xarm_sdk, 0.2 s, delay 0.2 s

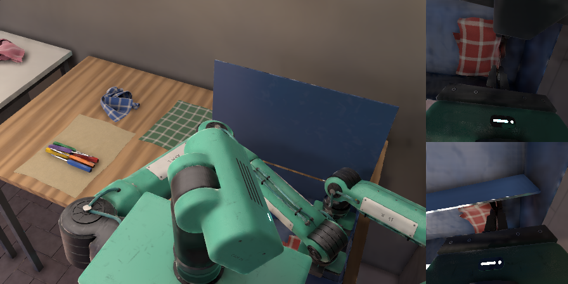R 466 -174 46, -23 -1 -97, 1 -100 1, 5. L 383 -176 46, 24 0 -97, 1 -100 0, 4. Base. Camera -238 -163 1041, 65 31 -69, 43 -90 1
right.set_servo_cartesian([465.6, -174.0, 45.5, 179.6, 13.5, 0.4])
right.set_gripper_position(37)
left.set_servo_cartesian([383.4, -176.0, 46.4, 179.8, -14.0, 0.6])
left.set_gripper_position(32)
base.move(0.0, 0.0, 0.0)

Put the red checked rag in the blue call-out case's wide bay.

right.set_servo_cartesian([465.5, -174.5, 44.9, 179.7, 13.6, 0.4])
right.set_gripper_position(543)
left.set_servo_cartesian([383.4, -176.3, 46.1, 179.9, -13.9, 0.6])
left.set_gripper_position(542)
base.move(0.0, 0.1, 0.0)
